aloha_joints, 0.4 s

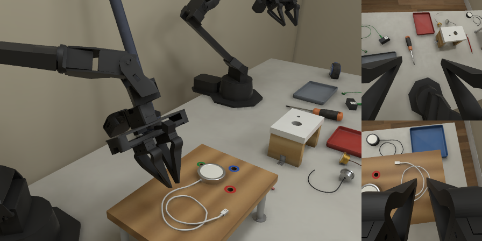R joints 48 -23 124 -30 65 -116, 319 -321 196, 51 -10 -85, -13 -99 4, 16. L joints -60 -47 118 39 103 115, 224 503 314, 55 -28 -79, -31 -94 11, 66. Camera 588 -669 540, -51 72 -47, 82 58 0
[-1.040, -0.823, 2.058, 0.682, 1.797, 2.015, 1.00, 0.833, -0.409, 2.170, -0.516, 1.131, -2.021, 0.24]

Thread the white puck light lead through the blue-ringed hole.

[-1.040, -0.823, 2.058, 0.682, 1.797, 2.015, 1.00, 0.810, -0.390, 2.312, -0.571, 0.951, -1.946, 0.24]
